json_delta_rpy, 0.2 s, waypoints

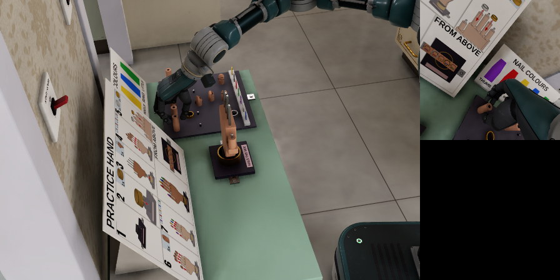R 700 -88 46, 0 0 -100, 98 18 0, 23, tips 15 28 124, 24 66 126, 6 66 125, -10 40 66, -22 39 59. Base. Camera 527 902 905, 6 -72 -69, -100 -3 -6

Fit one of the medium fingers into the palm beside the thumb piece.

{"arm": {"position": {"x": -0.1, "y": 0.1, "z": -0.1}, "grip": 0.17, "thumb": {"thumb_x": 0.0, "thumb_y": 5.0, "thumb_z": 0.0}, "index": {"index_x": 0.0, "index_y": -6.0, "index_z": 0.0}, "middle": {"middle_x": 0.0, "middle_y": -5.0, "middle_z": 0.0}, "ring": {"ring_x": -0.1, "ring_y": 0.2, "ring_z": -0.1}, "little": {"little_x": 0.4, "little_y": 0.0, "little_z": -0.8}}, "base": {"forward": 0.1, "left": 0.1, "turn_left": 0.0}}
